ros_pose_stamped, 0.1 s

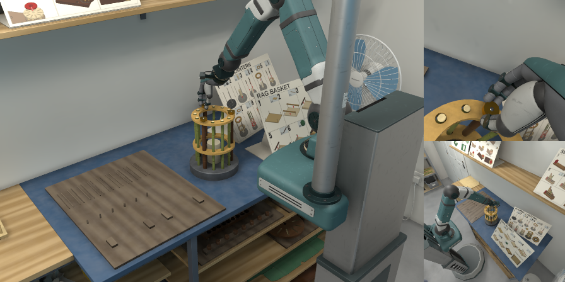R 628 -31 1095, 8 19 -98, 93 -36 0, 17, tips 11 30 124, 23 60 125, 6 65 126. Base. Camera -541 906 1764, 67 -56 -48, -65 -76 -2
pose: {position: {x: 0.6277, y: -0.0313, z: 1.0950}, orientation: {x: -0.820, y: -0.563, z: -0.087, w: 0.058}}
gripper: {position: 0.0173}
thumb: {thumb_x: 0.0115, thumb_y: 0.0301, thumb_z: 0.1237}
index: {index_x: 0.0232, index_y: 0.0604, index_z: 0.1246}
middle: {middle_x: 0.0065, middle_y: 0.0645, middle_z: 0.1259}
base: {forward: 0.0000, left: 0.0000, turn_left: 0.000}

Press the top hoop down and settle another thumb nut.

pose: {position: {x: 0.6272, y: -0.0311, z: 1.0952}, orientation: {x: -0.820, y: -0.563, z: -0.087, w: 0.058}}
gripper: {position: 0.0036}
thumb: {thumb_x: 0.0117, thumb_y: 0.0321, thumb_z: 0.1232}
index: {index_x: 0.0232, index_y: 0.0600, index_z: 0.1246}
middle: {middle_x: 0.0064, middle_y: 0.0630, middle_z: 0.1254}
